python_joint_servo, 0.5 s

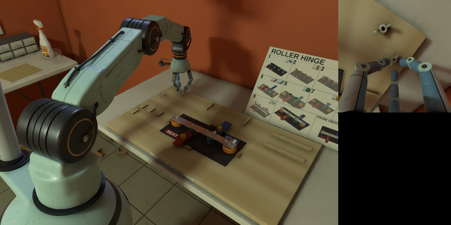R joints -16 64 41 -3 68 21, 648 194 63, 0 -1 -100, 100 -6 0, 27, tips 0 -22 147, 18 11 146, -19 11 147. Torso joints 279. Base. Camera -188 -453 650, 62 54 -57, 64 -77 -4
arm.servo_j([-0.284, 1.110, 0.722, -0.046, 1.184, 0.359])
arm.gripper.move(0.027)
arm.move_thumb(0.000, -0.022, 0.147)
arm.move_index(0.018, 0.011, 0.146)
arm.move_middle(-0.019, 0.011, 0.147)
torso.move(0.279)
base.move(0.000, 0.000, 0.000)

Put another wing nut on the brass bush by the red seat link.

arm.servo_j([-0.283, 1.135, 0.722, -0.045, 1.158, 0.359])
arm.gripper.move(0.028)
arm.move_index(0.019, 0.011, 0.146)
